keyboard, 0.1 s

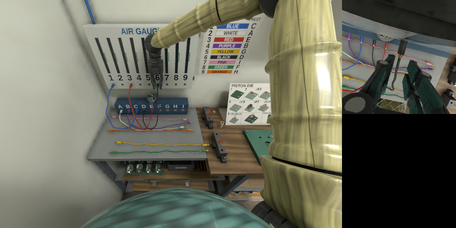R -83 407 677, 0 100 6, 100 0 -3, 28. Base. Camera 1564, 0 70 71, 100 0 0

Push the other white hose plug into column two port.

> d5 r4 s6 e4 z10
